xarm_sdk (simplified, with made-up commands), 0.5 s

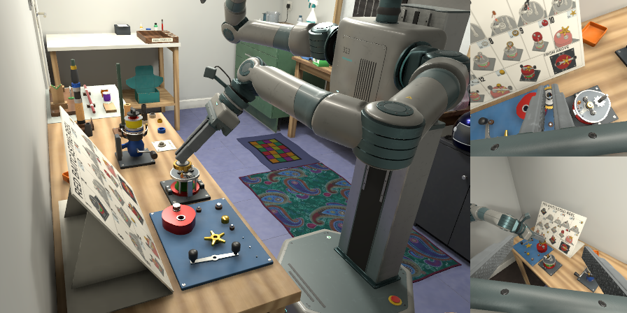R 458 -266 497, 62 66 -42, 65 -73 -20, 128. L 700 70 159, 64 -17 -75, -25 -97 0, 13. Base. Camera 952 870 575, -40 -80 -45, -91 42 5
right.set_servo_cartesian([458.2, -266.4, 497.3, -154.3, -62.4, 18.4])
right.set_gripper_position(850)
left.set_servo_cartesian([700.3, 70.2, 158.5, -179.8, -41.5, -14.9])
left.set_gripper_position(84)
base.move(0.0, 0.0, 0.0)

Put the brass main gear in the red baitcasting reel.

right.set_servo_cartesian([457.8, -266.9, 497.3, -154.4, -62.4, 18.5])
left.set_servo_cartesian([666.9, -32.2, 157.2, -179.9, -41.6, -14.9])
left.set_gripper_position(59)
base.move(0.2, 0.2, 0.0)
